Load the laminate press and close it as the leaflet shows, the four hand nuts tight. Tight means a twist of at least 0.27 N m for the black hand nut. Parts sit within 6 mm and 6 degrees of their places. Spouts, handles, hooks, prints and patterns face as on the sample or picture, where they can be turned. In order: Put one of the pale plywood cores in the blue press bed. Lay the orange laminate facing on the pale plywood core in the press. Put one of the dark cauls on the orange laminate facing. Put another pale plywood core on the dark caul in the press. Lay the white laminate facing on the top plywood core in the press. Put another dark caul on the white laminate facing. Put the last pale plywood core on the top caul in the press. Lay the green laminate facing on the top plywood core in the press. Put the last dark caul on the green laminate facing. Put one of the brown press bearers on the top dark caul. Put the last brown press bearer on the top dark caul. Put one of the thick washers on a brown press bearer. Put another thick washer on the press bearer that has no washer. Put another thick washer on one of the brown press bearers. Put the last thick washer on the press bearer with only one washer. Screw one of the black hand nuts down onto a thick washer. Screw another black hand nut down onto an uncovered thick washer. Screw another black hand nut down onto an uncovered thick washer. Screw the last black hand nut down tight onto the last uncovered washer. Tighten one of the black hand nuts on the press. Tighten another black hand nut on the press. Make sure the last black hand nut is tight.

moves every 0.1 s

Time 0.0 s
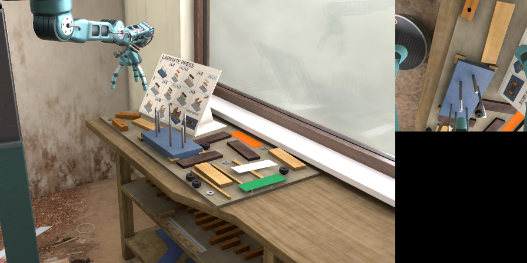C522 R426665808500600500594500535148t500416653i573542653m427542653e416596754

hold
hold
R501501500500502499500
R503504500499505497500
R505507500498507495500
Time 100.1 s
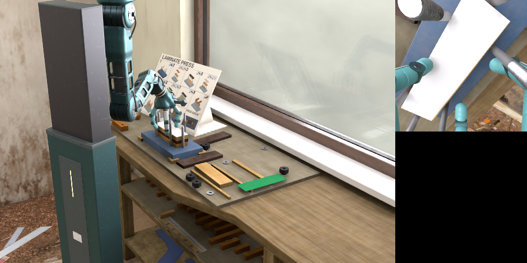C522 R466703772503600500418502442084t500449652i544525652m457525652e432656699

R500498500
R500493500
R500481500t500500501
R500465501t500501500
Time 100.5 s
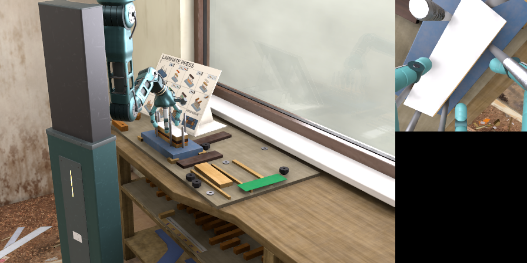C522 R466699772503600500418502442086t500448653i544525652m456525653e432656699

R500455500
R500453500
R509458504t500496500i503502500m496502500
R525468509t500496500
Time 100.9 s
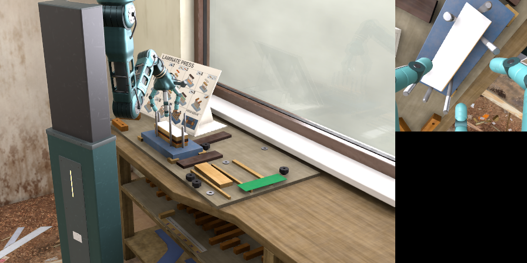C522 R467680772503600500418503442086t500449652i544526652m456525653e434655707

R539481514500501500500
R547494517500502500500
R549505517500504500500
R549512516500508500500
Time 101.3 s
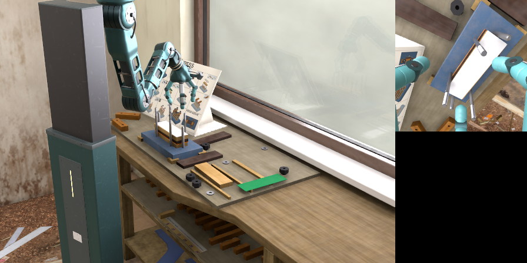C522 R485676779503600500417502445092t500445652i547527652m453527653e443652719

R547519516500512500500
R544524516501516500500
R541530515501517500500
R538535513501517500500
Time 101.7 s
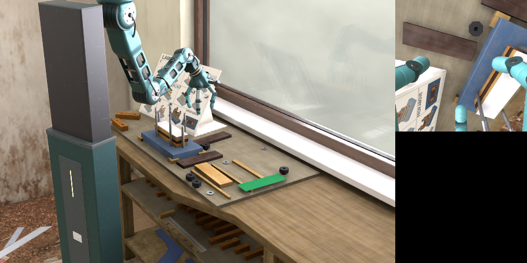C522 R504686785501600499407501463092t500445652i547527652m453527653e452648727

R532540511501516500500
R526545510501515500500
R518544507501511499500
R510538504501507499500
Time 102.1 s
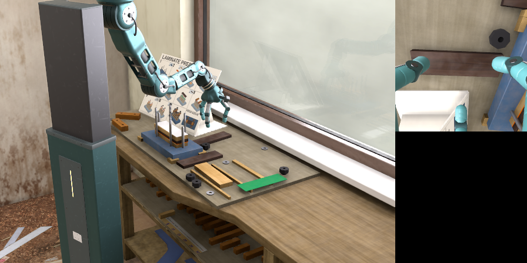C522 R515701789500600499402499482092t500445652i547527652m453527653e459643734

R504530502
R501520501
R500511500
hold
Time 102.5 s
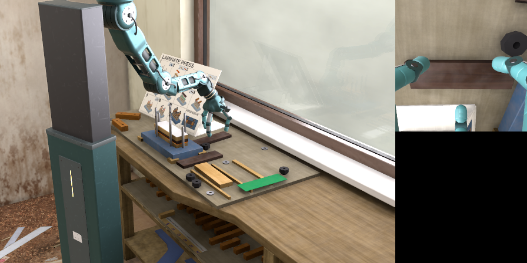C522 R517713790500600500401500486092t500445652i547527652m453527653e461641736

R499501500500501500500
hold
hold
R500512500
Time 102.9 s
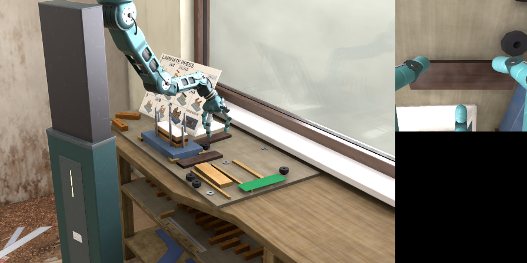C522 R517713790500600500401500487092t500445652i547527652m453527653e461641736

R500521501
R500520501
R500514501
R500512500
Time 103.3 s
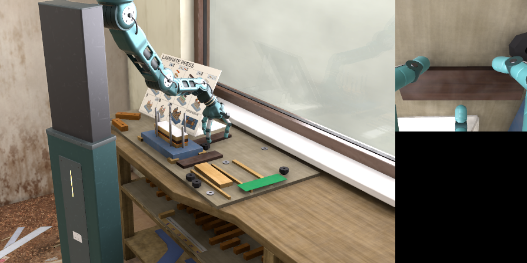C522 R517721790500600500401500487092t500445652i547527652m453527653e462638738

R500510500
hold
hold
R500500500
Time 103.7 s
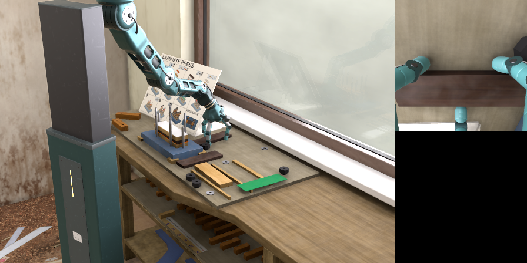C522 R517723790500600500401500487092t500445652i547527652m453527653e463637740

Rt500503500i497498500m502499500
Rt500509500i492496500m507496500
Rt500512500i489494500m510494500
Rt500512500i490494500m510494500
Rt500512500i490494500m498501500
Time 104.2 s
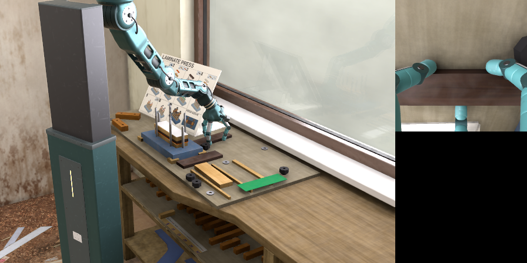C522 R517723790500600500401500487075t500456653i539522652m459524653e463637740

Rt500499500i490494500
Ri490494500
Ri489494500
Rt500504499i498499499m502499499
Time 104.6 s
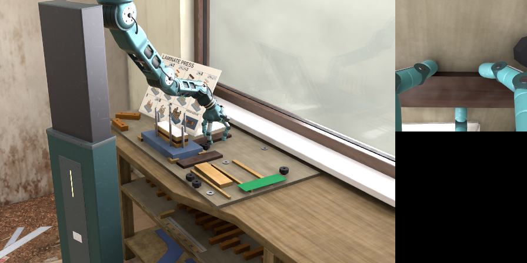C522 R517723790500600500401500487072t500455653i530517653m454526653e463637740

Rt500510499i495497498m509495499
Rt500514498i491495496m515491498
Rt500511497i488493495m516491497
Rm515491498
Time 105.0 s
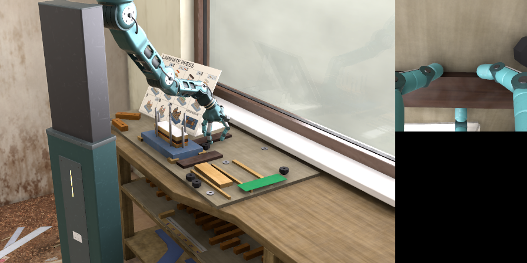C522 R517723790500600500401500487064t500464652i528516652m455526652e463637740

Rt500506498
hold
hold
R500497500e500497501
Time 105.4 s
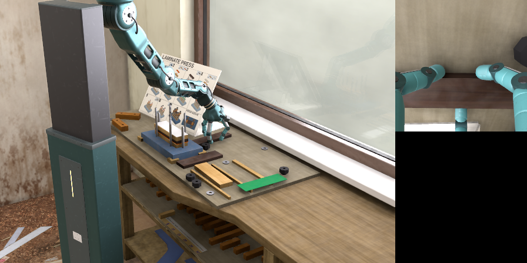C522 R517723790500600500401500487061t500467651i527516651m455526652e463637740

R500491500e500490501
R500483500e500482500
R500478500e500478500
R500479500e500479500
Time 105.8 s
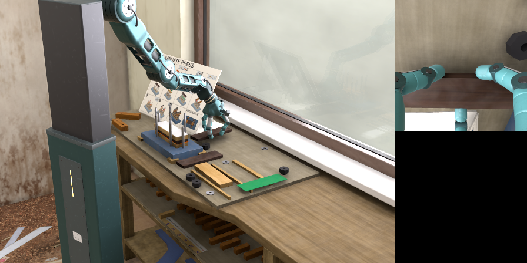C522 R517716790500600500401500487061t500467651i527516651m455526653e463631740

R500485499e500485500
R500493500
hold
hold
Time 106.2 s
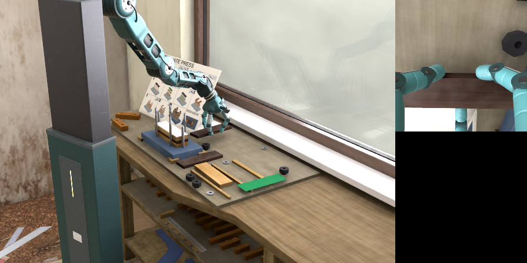C522 R517713790500600500401500487061t500467651i527516651m455526653e464627740

hold
hold
R499488500500503500500
R498476500500508500500
R496469502500518500500
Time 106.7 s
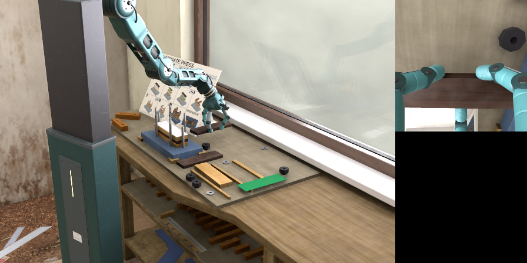C522 R517709790500600500400500492061t500467651i527516651m455526653e462629738

R495467503500527500500
R494470504501531500500
R494476504503532499500
R494482503507531496500
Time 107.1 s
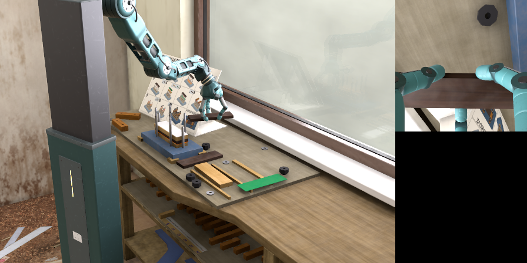C522 R514696792502600502406501534061t500467651i527516651m455526653e461627742

R494484502511529494500
R494486500514528493500
R494487501516528494500
R493489501517527496500
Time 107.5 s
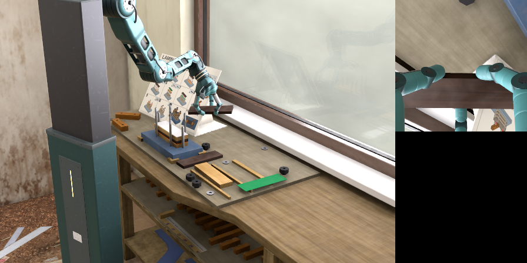C522 R512690793515597519428498570061t500467651i527516651m455526653e456631738

R493490502518526497500
R494491502519526498500
R494490501520526500500
R494490501521525502500
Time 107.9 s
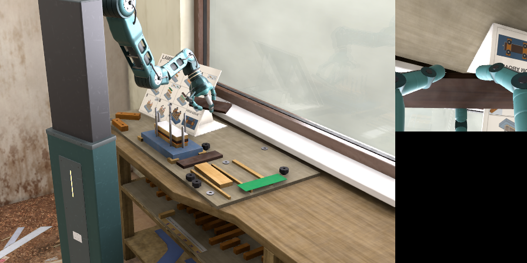C522 R509686794529589536459477589061t500467651i527516651m455526653e452636732

R494491501521524503500
R494492501521524505500
R494492501520524508500
R494491502519524511500
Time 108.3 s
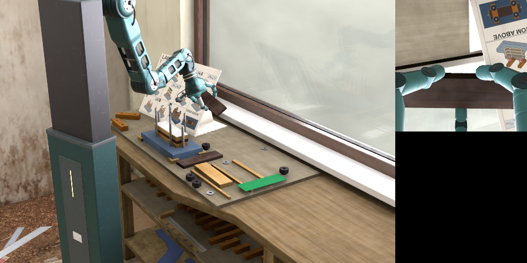C522 R507682795539578549494449586061t500467651i527516651m455526653e449639726

R494491502517524514500
R494491502515523516500
R494491502514523517500
R494491502514523518500
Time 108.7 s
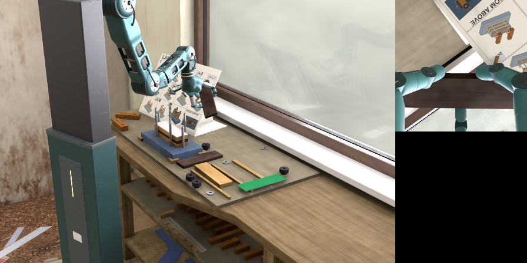C522 R504678796540575553535434567061t500467651i527516651m455526653e451639724

R494492502514524518500
R494492501514524518500
R493492501513523518500
R493492501513523519500
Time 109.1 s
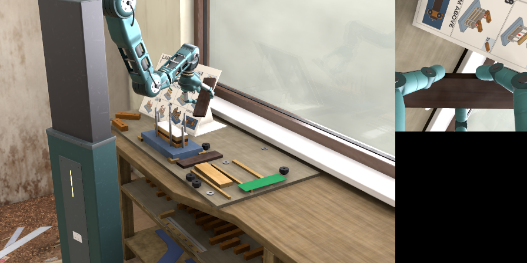C522 R502675797539574554570438535061t500467651i527516651m455526653e452640722

R493493501512523519500
R494493500511523519500i491495497
R493493500510524520500
R493493500509524520500
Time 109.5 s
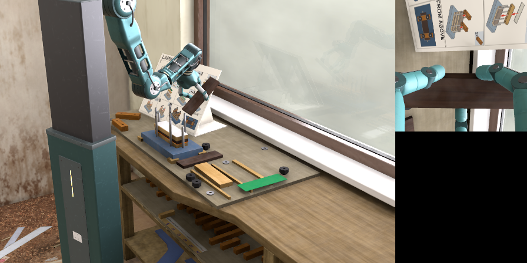C522 R499672797536576553591459497061t500467651i527515651m455526653e451641719

R493493500507524520500
R493493500504524521500
R493494500501525521500
R494493500498525521500
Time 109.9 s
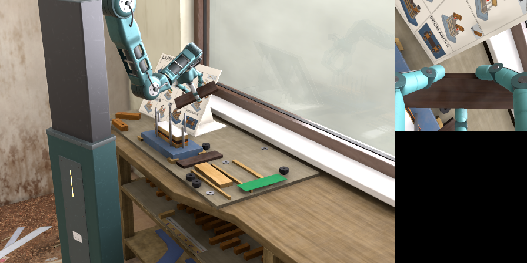C522 R495670797530584546591488461061t500467651i527515651m455526653e451641718

R494493500496524520500
R494494500494524519500
R493495500491525519500
R493494500490526517500
